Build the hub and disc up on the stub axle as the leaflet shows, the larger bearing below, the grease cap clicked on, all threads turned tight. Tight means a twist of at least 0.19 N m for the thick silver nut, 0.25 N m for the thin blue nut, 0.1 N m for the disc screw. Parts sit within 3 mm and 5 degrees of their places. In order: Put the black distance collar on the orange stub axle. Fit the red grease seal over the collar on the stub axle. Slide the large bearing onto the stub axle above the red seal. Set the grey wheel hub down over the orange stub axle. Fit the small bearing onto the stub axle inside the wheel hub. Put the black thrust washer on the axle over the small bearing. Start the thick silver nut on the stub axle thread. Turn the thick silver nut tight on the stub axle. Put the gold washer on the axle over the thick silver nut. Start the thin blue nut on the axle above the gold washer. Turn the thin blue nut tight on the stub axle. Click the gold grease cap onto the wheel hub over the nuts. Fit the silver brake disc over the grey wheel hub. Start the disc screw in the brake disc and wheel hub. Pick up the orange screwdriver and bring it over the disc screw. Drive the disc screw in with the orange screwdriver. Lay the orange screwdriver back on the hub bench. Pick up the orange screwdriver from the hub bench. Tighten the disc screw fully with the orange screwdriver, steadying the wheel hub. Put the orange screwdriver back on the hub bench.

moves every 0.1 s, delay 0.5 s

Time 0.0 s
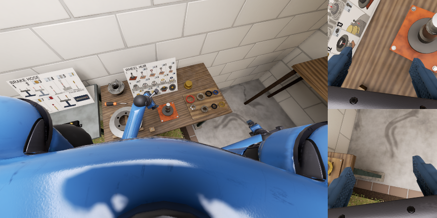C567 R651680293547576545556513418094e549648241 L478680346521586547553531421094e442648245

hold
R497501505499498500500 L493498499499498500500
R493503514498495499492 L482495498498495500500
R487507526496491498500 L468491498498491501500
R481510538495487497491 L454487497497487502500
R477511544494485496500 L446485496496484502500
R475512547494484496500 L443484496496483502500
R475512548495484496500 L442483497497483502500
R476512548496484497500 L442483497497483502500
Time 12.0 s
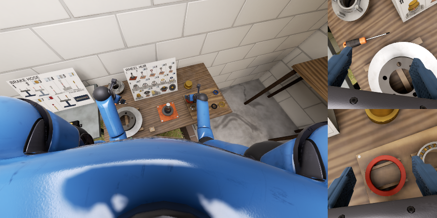C567 R559712372494582557599500511092e554646261 L418663342488591541588528462094e444649251

hold
R500499499500500500479
hold
hold
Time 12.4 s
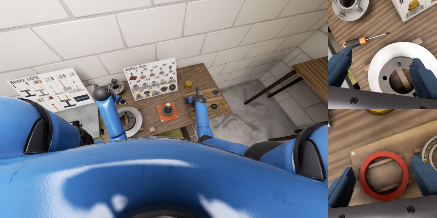C567 R559718372494582557599500511092e554646263 L418663342488590541588528462094e444649251

hold
hold
hold
hold
hold
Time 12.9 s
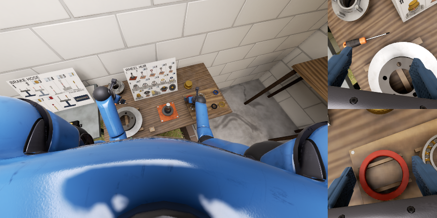C567 R559718372494582557599500511091e554646262 L418663342488591541588528462094e444649251

R500490501
R499479500
R491469495499497500500
R482462490499494499500
R474459486499491499500
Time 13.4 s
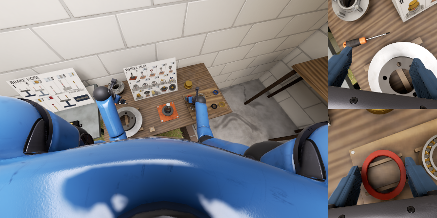C567 R559718372494582557599500511071e554646262 L418663342488590541588528462094e444649251

R468460483499489500500
R465461481500488500500
R464462481500488500500
R462466479500487500500
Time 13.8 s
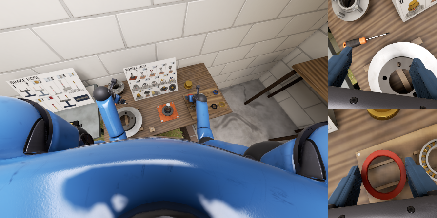C567 R556707370492582556599500514071e553647257 L418663342488591541588528462094e444649251

R459472477500487500500
R455481475500487501500
R453490474500488501500
R453499474500489501500
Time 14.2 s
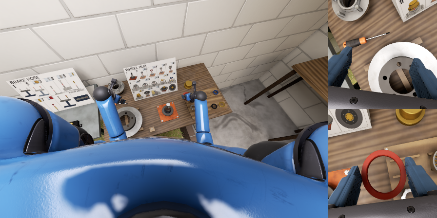C567 R542690363484583554596499529071e551648251 L418663342488591541588528462094e444649251

R456504476500490501500
R466505481500492501500
R478504488501495502500
R489502494500497501500
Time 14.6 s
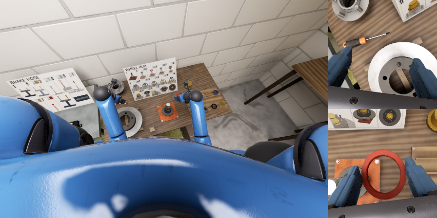C567 R526679354475583551589499545071e551648247 L418663342488591541588528462094e444649251

R496501498
hold
hold
R501508499500500501500
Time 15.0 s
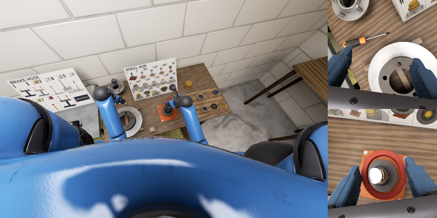C567 R508680344468582547582499557071e551649243 L418663342488590541588528462094e444649251

R501518498
R501527499500500501500
R500533500
R500538500
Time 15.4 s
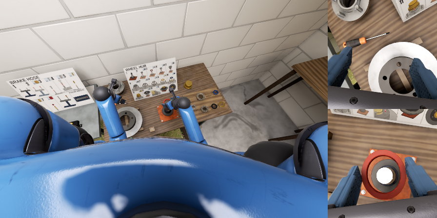C567 R505681343466582546580500559071e551649242 L418663342488590541588528462094e444649251

R500540500
R500534499
R500526499
R500520500
